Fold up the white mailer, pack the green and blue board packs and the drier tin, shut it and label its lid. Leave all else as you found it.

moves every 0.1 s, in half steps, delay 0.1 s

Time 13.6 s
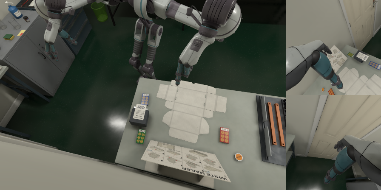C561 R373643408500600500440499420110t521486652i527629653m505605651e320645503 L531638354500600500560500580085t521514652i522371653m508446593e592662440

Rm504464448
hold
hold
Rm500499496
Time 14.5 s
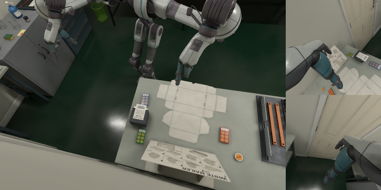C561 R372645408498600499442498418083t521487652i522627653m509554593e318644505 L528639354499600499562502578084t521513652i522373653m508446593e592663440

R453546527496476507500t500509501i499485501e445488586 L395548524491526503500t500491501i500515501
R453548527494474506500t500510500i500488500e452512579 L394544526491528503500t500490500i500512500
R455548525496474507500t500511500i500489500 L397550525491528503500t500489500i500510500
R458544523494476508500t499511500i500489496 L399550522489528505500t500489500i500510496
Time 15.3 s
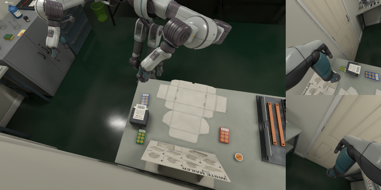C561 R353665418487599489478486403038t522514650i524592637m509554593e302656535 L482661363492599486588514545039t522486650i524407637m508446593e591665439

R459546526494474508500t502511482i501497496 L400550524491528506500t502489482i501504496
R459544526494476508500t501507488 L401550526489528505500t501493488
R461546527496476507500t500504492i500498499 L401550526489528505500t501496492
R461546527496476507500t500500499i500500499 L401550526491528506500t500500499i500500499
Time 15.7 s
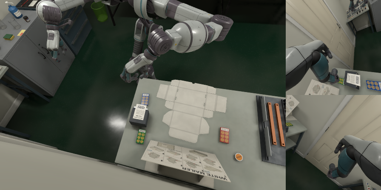C561 R345673422484597484494482402028t524524635i525591635m509554593e297664550 L464670367487597481594518528029t524477635i525409635m508446593e590653436

R458546527494476508500t500503500i500497499m500500499 L400550524491528506500t500497499i500502499m500500498e472406477
R458548527494476508500t500499500i500499500m500500501 L400552524491528506500t500501500i500501500m500500499e460406471
R459548526496476507500t500501499i500500501m500500501 L401552526489528505500t500499500i500500501e447412465
R459546526496476507500t500502498i500497499m500500499 L401550526489528505500t500498499i500503499e434422458
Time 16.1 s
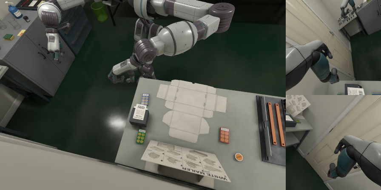C561 R336683427481595477513479403027t524524634i525590635m509554593e295670565 L443681372481596478597521507027t524476634i525410635m508446592e581633430

R460548528496476507500t500500499i500501500m500500499 L401552526489528505500t500500499i500499500m500500501
R460548528494476508500t500501499i500499499e501510568 L401554526491528506500t500499499i500501500
R460546528494476508500i500502501m500500501 L401552526491528506500i500498501
R460548528494476508500 L402552524489528505500i500499500
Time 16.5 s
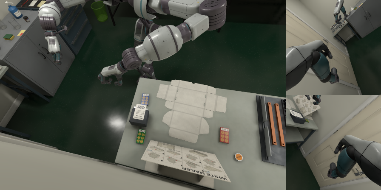C561 R326694434480593469534477409025t524526633i525590635m509554593e295672579 L419693377473593476596524483026t524474633i525410635m508446593e565622420

R460548528496476507500 L402556524489528505500
R457546529496476507500 L401554526489528505500
R457548529494476508500 L403554527489528505500
R461546527494478508500 L410550524491528506500
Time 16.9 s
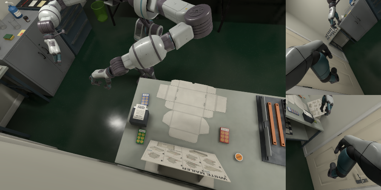C561 R317705439480590462550476417025t524526633i525590635m509554593e296675590 L398704382466591475590524463026t524474633i525410635m508446593e547625408

R476528518498486503500 L441534516495518504500
hold
R502498501500498500500
R504498501
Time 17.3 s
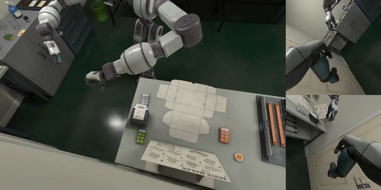C561 R315707441482590460555476420025t524526633i525590635m509554593e297676593 L394707383463590476587524458026t524474633i525410635m508446593e540629405

hold
L497500501
B500501501
B498504502
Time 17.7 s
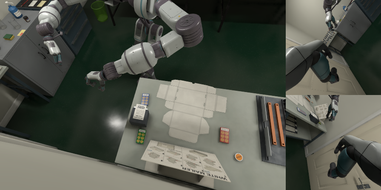C561 R315707440482590460555476420025t524526633i525590635m509554593e297676593 L393707383463590476587524458026t524474633i525410635m508446593e541630405

B497507503
B495510504
B494512505
B493515507
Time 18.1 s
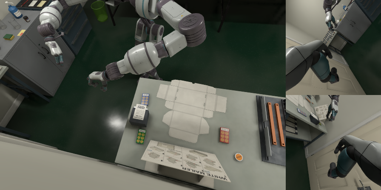C561 R321707438482590460556476420025t524526633i525590635m509554593e301676590 L400707382464590475588524459026t524474633i525410635m508446593e547630405

B492518508
B491520509
B489522510
B488525511
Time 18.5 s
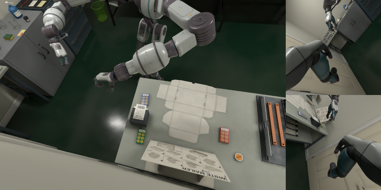C561 R333707432483590460558476422025t524526633i525590635m509554593e309676584 L413707378464590475589524461026t524474633i525410635m508446593e559630405

B487527512
B486529513
B485531514
B485533514
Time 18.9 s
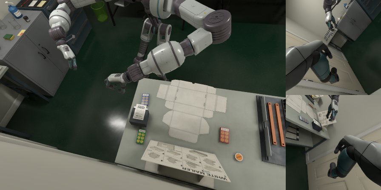C561 R353707424485590459561476424025t524526633i525590635m509554593e321676576 L436707373465590473590524465026t524474633i525410635m508446593e578630406

B484534515
B483536516
B482537517
B482538517
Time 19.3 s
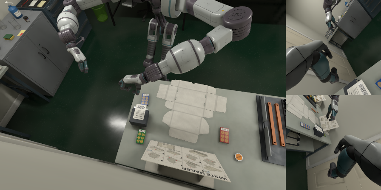C561 R373707417487590459564476427025t524526633i525590635m509554593e337676566 L458707370466590472592524469026t524474633i525410635m508446593e602630409

B481539517
B481540518
B480540518
B480540518
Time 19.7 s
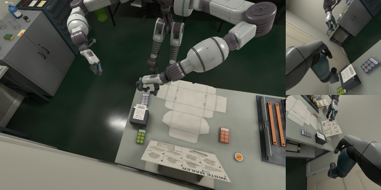C561 R399707409489590458568476430025t524526633i525590635m509554593e355676556 L486707366468590470593524473026t524474633i525410635m508446593e628630413

B480541518
B481541519
B481541518
B481540518
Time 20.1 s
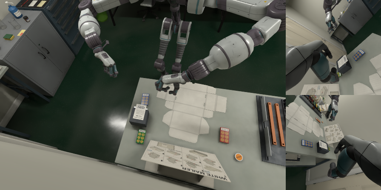C561 R426707402491590457571476434025t524526633i525590635m509554593e374676547 L516707364470590468595524479026t524474633i525410635m508446593e654630418

B481539518
B481538518
B482538517
B483537516
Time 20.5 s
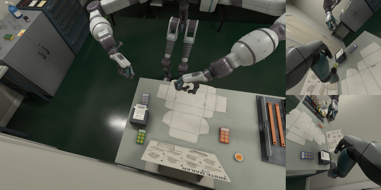C561 R452707397493590457575476438025t524526633i525590635m509554593e392676539 L543707364471590467596524483026t524474633i525410635m508446593e679630425

B483535515
B484533515
B485532514
B486530514
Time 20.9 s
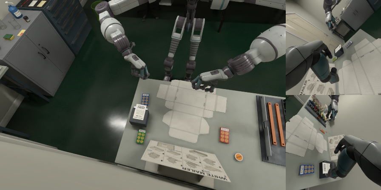C561 R475707394495590457577476441025t524526633i525590635m509554593e409676533 L568707365473590465596525488026t524474633i525410635m508446593e700630432

B486528513
B487526512
B489524510
B490522509
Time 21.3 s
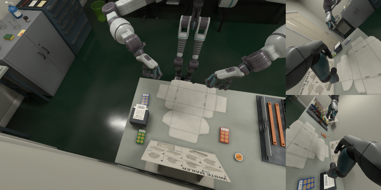C561 R493707392497590457579476444025t524526633i525590635m509554593e422676528 L587707366474590464597525491026t524474633i525410635m508446593e717630438

B491519508
B492516507
B494514506
B495511505
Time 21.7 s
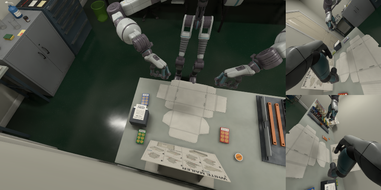C561 R505707391497590456581476446025t524526633i525590635m509554593e430676526 L599707367475590464597525493026t524474633i525410635m508446593e727630442

B496508504
B497505503
hold
hold
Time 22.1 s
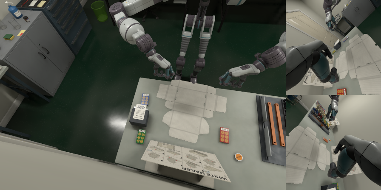C561 R509707391498590456581476446025t524526633i525590635m509554593e433676525 L603707368475590464597525494026t524474633i525410635m508446593e731630443

hold
hold
hold
hold
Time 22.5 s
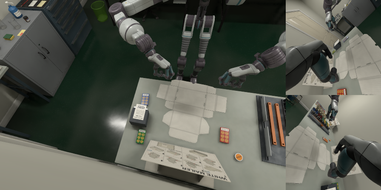C561 R508707391498590456581476446025t524526633i525590635m509554593e433676525 L602707368475590464597524494026t524474633i525410635m508446593e730630443

hold
hold
L503498499
L508496498
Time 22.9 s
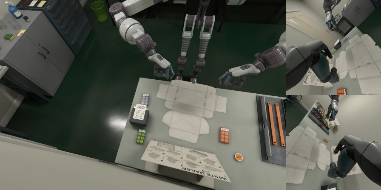C561 R508707391498590456581476446025t524526633i525590635m509554593e433676525 L603707368475590464597524494026t524474633i525410635m508446593e731630444

L513494499498498499500
L516494498
L517492499498498499500
L523492498498498499500e512488515
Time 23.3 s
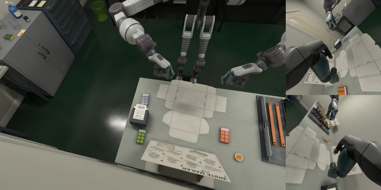C561 R508707391498590456581476447025t524526633i525590635m509554593e433676525 L606705367476590463597524495026t524474633i525410635m508446593e733629446

L526488498498498499500
L528486497497498498500
L530486498497498498500
L533484501497498498500e517492521
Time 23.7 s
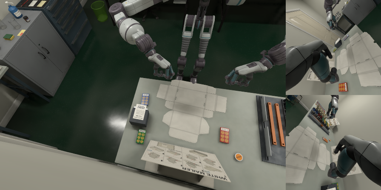C561 R508707391498590456581476447025t524526633i525590635m509554593e433676525 L612702367478589460597523496026t524474633i525410635m508446593e736627450

L536484500498496499500e521490526
L539482499498496499500e522486529
L539486502498496499500e523492530
L540478501496496499500e527492535
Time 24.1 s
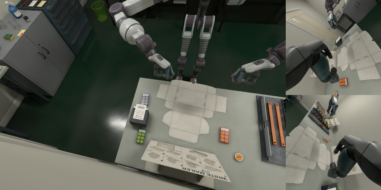C561 R508707391498590456581476447025t524526633i525590635m509554593e433676525 L621698367479588458598522498026t524474633i525410635m508446593e741626456

L543482504496496499500e526496534
L544482506498496499500e527500535
L543482507498496499500e529500539
L542482509497496501500e528500540
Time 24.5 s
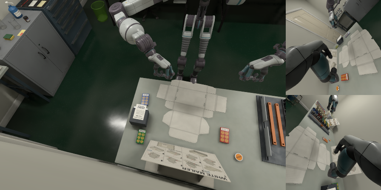C561 R508707391498590456581476447025t524526633i525590635m509554593e433675525 L630694369481587455598522501026t524474633i525410635m508446593e747626463

L541484511497496501500e528504540
L540482512497496501500e528508540
L539484514498496503500e528514540
L536488514498496503500e527518539
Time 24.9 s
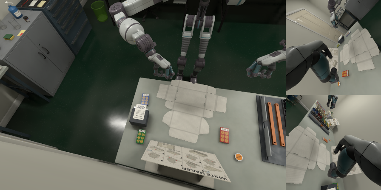C561 R508707391498590456581476447025t524526633i525590635m509554593e433676525 L638691371481586453597523503026t524474633i525410635m508446593e753628472

L533488515498498503500e527520539
L529490517498498503500e525522538
L526488519499498504500e525526538
L522492522499500504500e521530533
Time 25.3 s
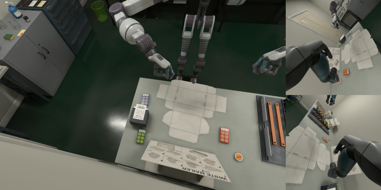C561 R508707391498590456581476447025t524526633i525590635m509554593e433676525 L644689375479584451596526504026t524474633i525410635m508446593e758633481

L517492521498500506500e521536533
L510494521497500508500e517540528
L504496522499502509500e515544524
L500496522499504509500e513542523
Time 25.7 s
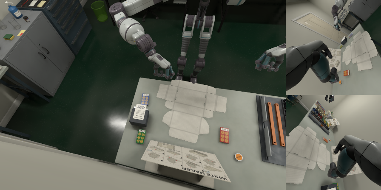C561 R508707391498590456581476447025t524526633i525590635m509554593e433676525 L647687379474582449595532503026t524474633i525410635m508446593e762642487

L497498522500504507500e511546519
L497502519500502507500e509554516
L501514513504500508500e509564516
L508532506511498509500e501580510
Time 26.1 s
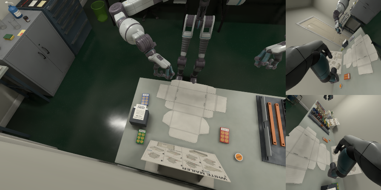C561 R508707391498590456581476447025t524526633i525590635m509554593e433676525 L646689383468581451593538502026t524474633i525410635m508446593e764653491

L516552494516494508500e498596506
L515560481516492508500e489602498
L512570474517494507500e482598488
L505568467512494503500e478590483
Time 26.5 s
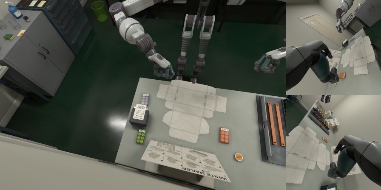C561 R509707391498590456581476446025t524526633i525590635m509554593e433675525 L649700381466584458590542510026t524474633i525410635m508446593e762674490

L498558460508496503500
L493552457504496501500
L486550457
L478548457
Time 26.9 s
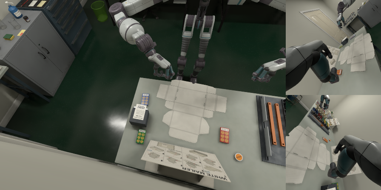C561 R508707391498590456581476446025t524526633i525590635m509554593e433676525 L647713371465585461589543514026t524474633i525410635m508446593e755690484

L470548458501500498500
L462544460501502498500e458546458
L455540463499504497500e458538455
L451538465501504496500e456536454
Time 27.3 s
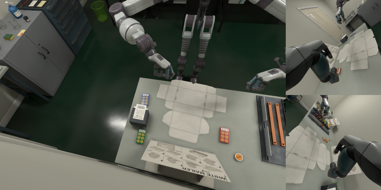C561 R508707391498590456581476446025t524526633i525590635m509554593e433676525 L640721363465586462590542513026t524474633i525410635m508446593e746700475

L447536467501504496500e452534453
L445530468499506494500e452528453
L442526471499506494500e452524453
L440526474499506494500e452522456
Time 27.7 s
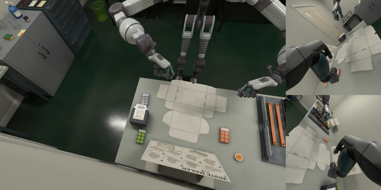C561 R508707391498590457581476446025t524526633i525590635m509554593e433676525 L629728356467587464592538509026t524474633i525410635m508446593e736707465

L442520476499506494500e454514457
L442518478497506493500e454510457
L443516481497506493500e456508458
L445512482497506493500e456506461
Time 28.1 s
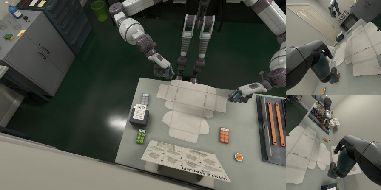C561 R508707391498590457581476446025t524526633i525590635m509554593e433676525 L617733351469588465594534504026t524474633i525410635m508446593e726710455

L449508483497506493500e458502462
L450508486497506493500e461500465
L454506486499506494500e463500468
L457504488499506494500e466498472
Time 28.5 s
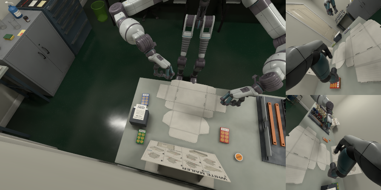C561 R508707391498590457581476446025t524526633i525590635m509554593e433676525 L606734348472589465595530500026t524474633i525410635m508446593e718710448

L461502491496506495500e471496476
L467502492496504495500
L471502493498504496500
L476498493498502496500
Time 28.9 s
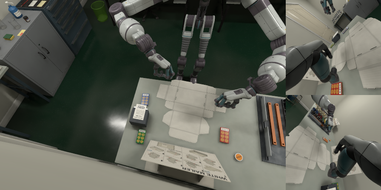C561 R508707391498590457581476446025t524526633i525590635m509554593e433676525 L599735345474590464596526496026t524474633i525410635m508446593e712710443

L482500495499502497500
L485500497499502497500
L489500498e494492491
L494500498
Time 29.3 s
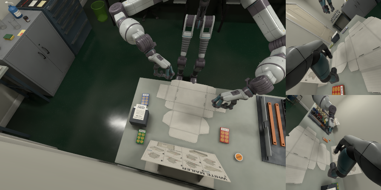C561 R508707391498590456581476446025t524526633i525590635m509554593e433676525 L596735345475590464597524494026t524474633i525410635m508446593e709709440

hold
hold
hold
hold
R527536492507492504500 L500528500
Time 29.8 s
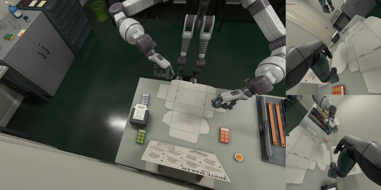C561 R508707391498590456581476446025t524526633i525590635m509554593e433676525 L596735344475590464597524495026t524474633i525410635m508446593e709709440

R556570484512486508500 L500556500
R572590478515482510500 L500574500
R569586476515482510500 L501566496
R568586481515482510500e537528426 L500566500
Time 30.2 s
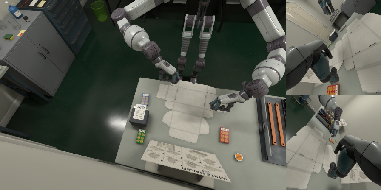C561 R523725387496594466589488456025t524526633i525590635m509554593e439683512 L596750344475590464597524495026t524474633i525410635m508446593e708714443

R568586485515482510500e540526426 L499564502
R567584482515482510500e544528426 L501562503
R568586481515484510500 L502558501
R565580481510488507500 L500550500
